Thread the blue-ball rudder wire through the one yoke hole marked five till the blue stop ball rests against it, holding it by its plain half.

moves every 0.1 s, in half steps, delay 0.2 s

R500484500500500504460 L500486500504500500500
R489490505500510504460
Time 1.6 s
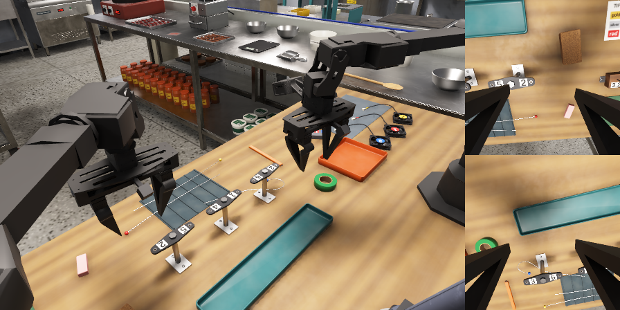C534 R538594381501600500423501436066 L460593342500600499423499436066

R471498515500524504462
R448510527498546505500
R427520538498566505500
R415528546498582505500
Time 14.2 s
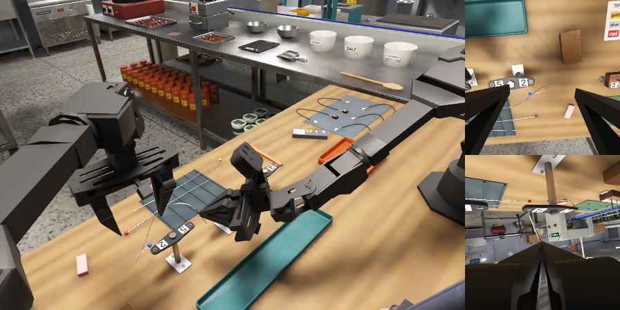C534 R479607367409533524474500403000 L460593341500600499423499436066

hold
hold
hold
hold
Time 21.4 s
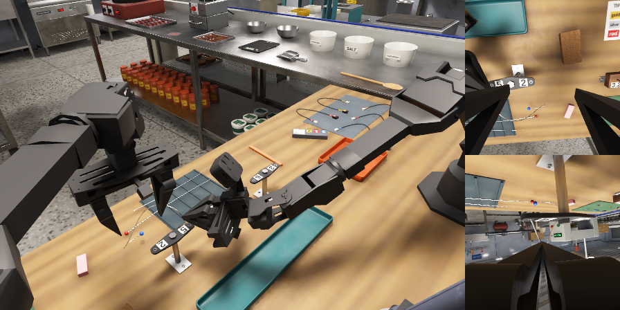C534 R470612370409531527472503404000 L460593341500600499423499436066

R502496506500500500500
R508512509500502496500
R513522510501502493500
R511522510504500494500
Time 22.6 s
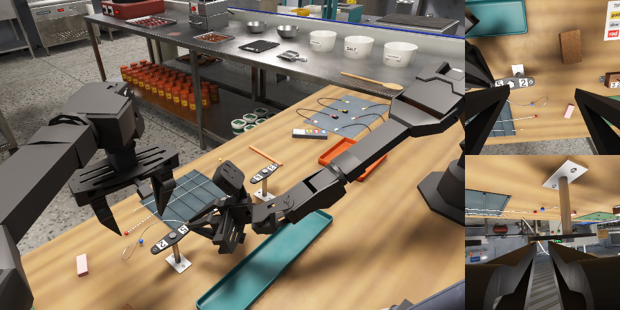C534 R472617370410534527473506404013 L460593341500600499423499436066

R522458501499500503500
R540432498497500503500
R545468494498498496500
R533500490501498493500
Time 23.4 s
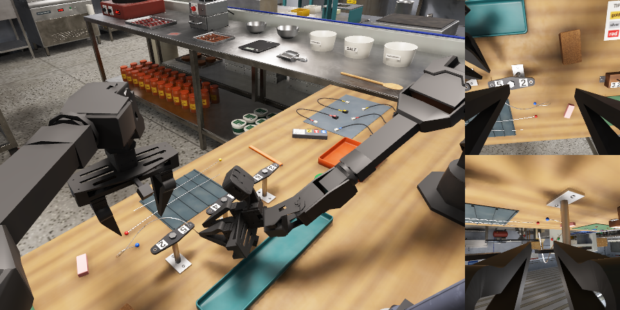C534 R479621370412540527475509404022 L460593341500600499423499436066

hold
hold
R489488509505500502493
R486498513511500500500
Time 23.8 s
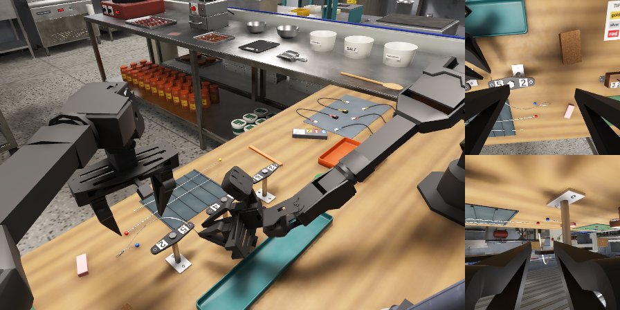C534 R478621370412540527474509404022 L460593341500600499423499436066

R480502513
R474502511504500500500
R475496509
R478492505
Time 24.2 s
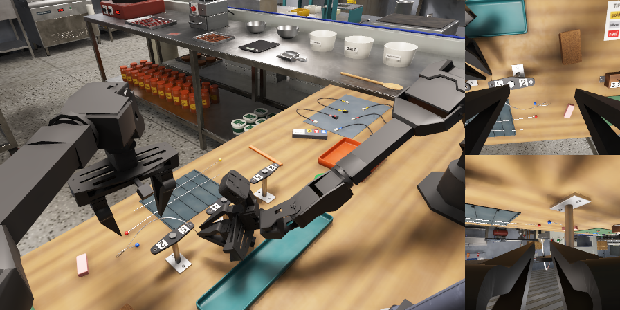C534 R477623371413540528475514404015 L460593341500600499423499436066

hold
hold
hold
R492480501498500505485
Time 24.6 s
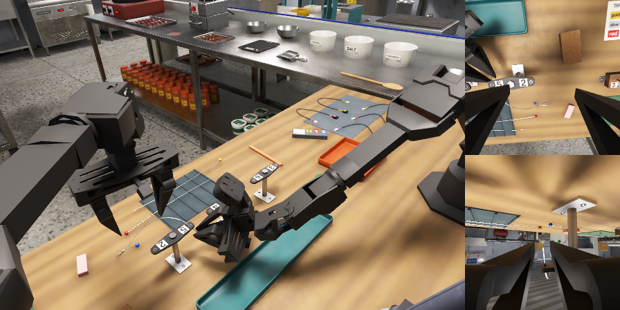C534 R475625372413541529475514404015 L460593341500600499423499436066

hold
hold
hold
hold
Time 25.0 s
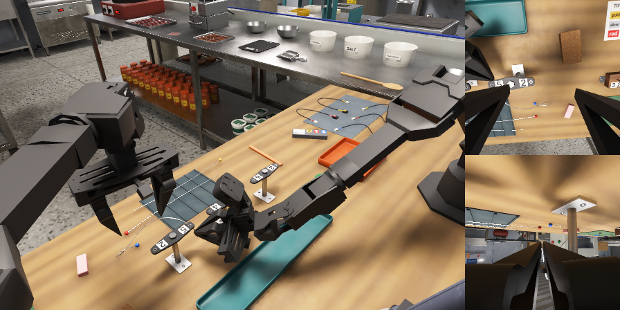C534 R475625372413540529475514404000 L460593341500600499423499436066

hold
hold
hold
hold
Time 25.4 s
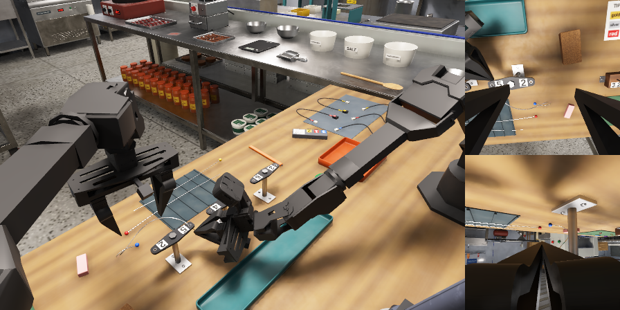C534 R475625372413540529475514404000 L460593341500600499423499436066

hold
R506464493496500500500
R520452487491500493500
R537456480487500484500
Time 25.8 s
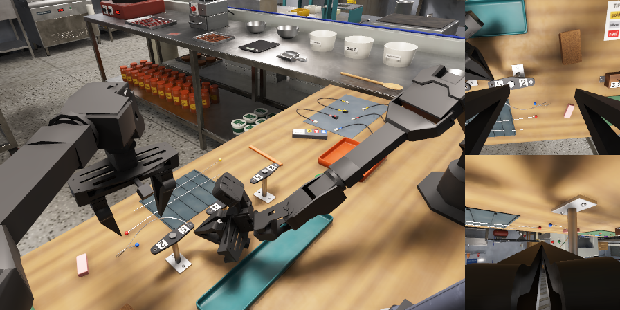C534 R475625372413540529475514404000 L460593341500600499423499436066

R548454475482498479500
R561458474480498474500
R572468475479496468500
R584472483479494461500
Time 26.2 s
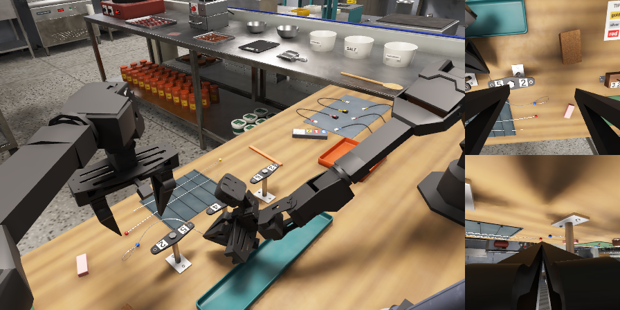C534 R481628371420553527476514404000 L460593341500600499423499436066

R596468489480494459500
R603464490478492459500
R608460492479490461500
R609460490481488467500
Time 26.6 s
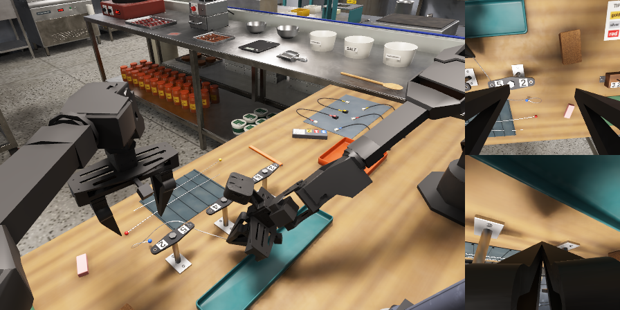C534 R494632369436574521483513402000 L460593341500600499423499436066

R611460489483490470500
R612460486485490476500
R613462484487490480500
R613464484490490482500
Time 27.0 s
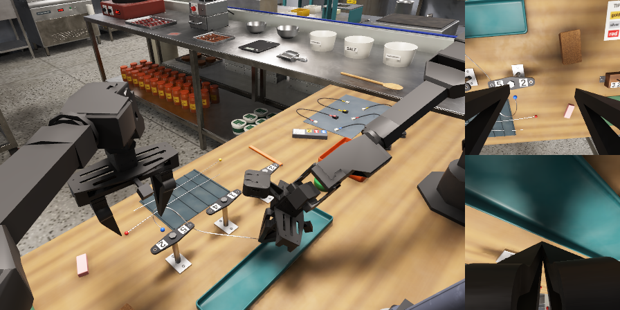C534 R512633368454588511492508401000 L460593341500600499423499436066

R611468485493490483500
R608470488493490483500
R598472490492490486500
R579472492493492490500
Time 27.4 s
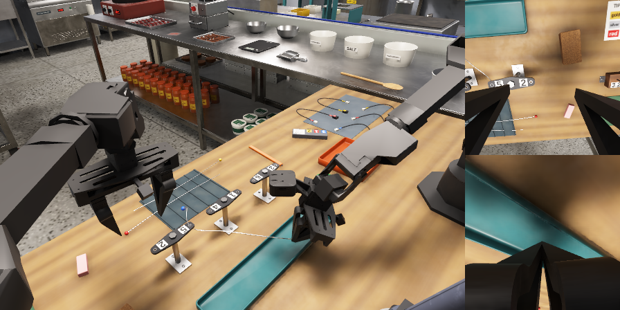C534 R530633367466594506498506400000 L460593341500600499423499436066

R558472492494494496500
R534474494496496500500
hold
hold
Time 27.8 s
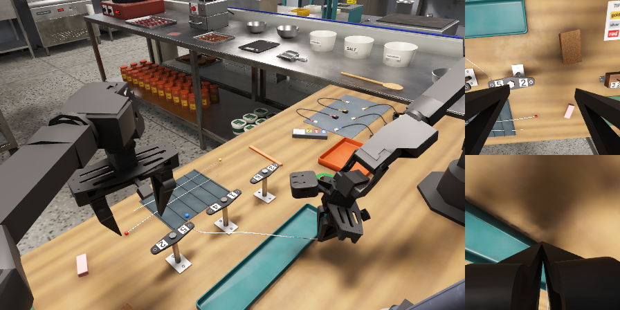C534 R542633367474597503502503400000 L460593341500600499423499436066

R500472496
hold
hold
R488480497498500505500
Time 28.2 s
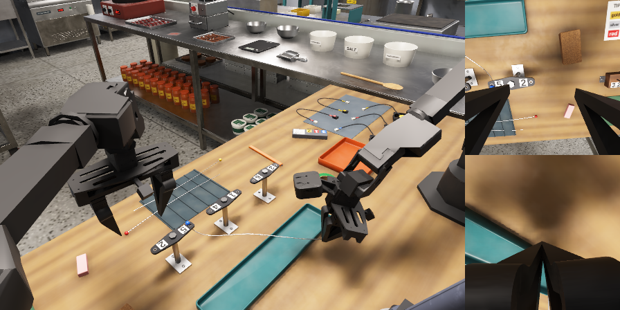C534 R544633367475597502502503400000 L460593341500600499423499436066

R480486498499500503500
R473488499
R474490500
R480494500
R487492499499502503516
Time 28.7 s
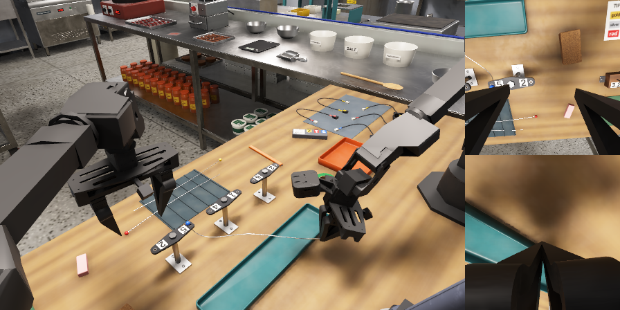C534 R542633367475597502502503400000 L460593341500600499423499436066

hold
hold
hold
R490484498499500503508
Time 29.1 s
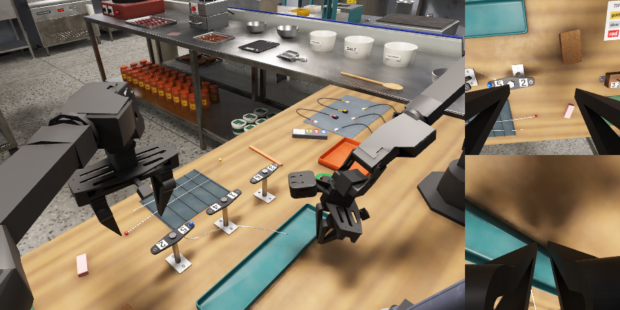C534 R541633367475597502502503400015 L460593341500600499423499436066

R489450496496500506500
R489408494496500511500
R496370502
R506338513
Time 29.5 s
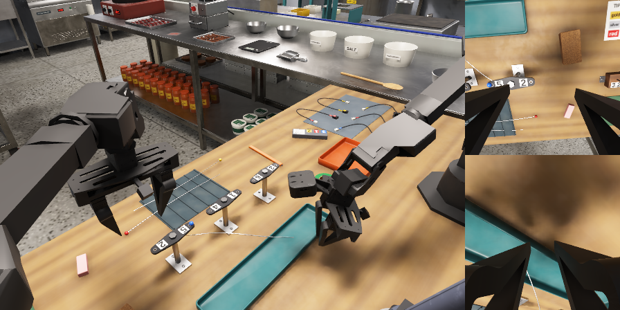C534 R541632367476597503502503400024 L460593341500600499423499436066

R522328532494498511500
R534334548
R536352552
R530378544
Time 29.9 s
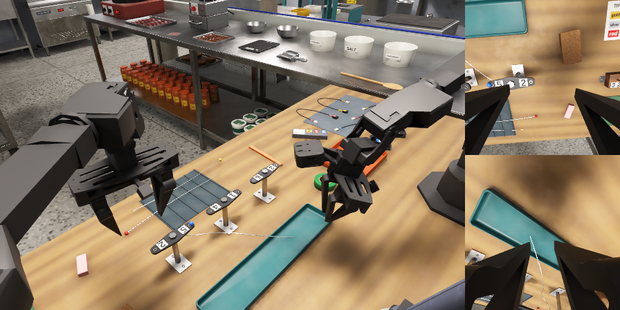C534 R544615369475597502503503400024 L460593341500600499423499436066

R519412529
R507438517
hold
hold
